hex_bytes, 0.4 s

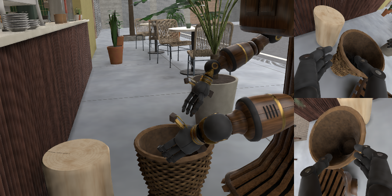R 183 440 1159, -49 77 -41, -22 35 91, 57, tips 0 -38 145, 23 37 146, 0 37 146, -23 37 147. L 65 428 812, -47 56 68, 65 -31 70, 57, tips 0 39 145, 23 -36 147, 0 -36 147, -23 -36 147. Camera 988, -1 30 95, 100 5 0

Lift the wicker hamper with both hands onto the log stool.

7EAA038E967A8E6A628B98008008008008008008008008008008008006F7862A498D762D69B8AE800800800800800800800800800800800800
